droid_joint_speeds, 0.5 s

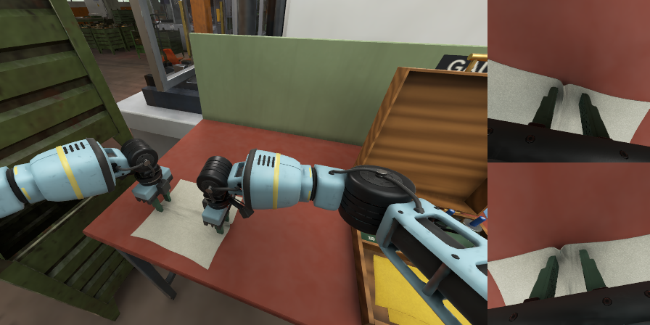R joints 99 1 -93 79 -102 85 7, 464 63 14, 0 0 -100, -95 32 0, 32. L joints 103 44 -96 88 -96 78 -63, 540 269 14, 0 0 -100, 95 -31 0, 33. Torso joints 445. Base. Head 0 41. Camera 174 0 516, 75 0 -66, 0 -100 0

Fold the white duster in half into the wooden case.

[0.00, 0.00, 0.00, 0.00, 0.00, 0.00, 0.02, 0.76, 0.00, 0.00, 0.00, -0.01, 0.00, 0.01, 0.00, 0.76, 0.000, 0.000, 0.000, 0.000, 0.00, 0.00]
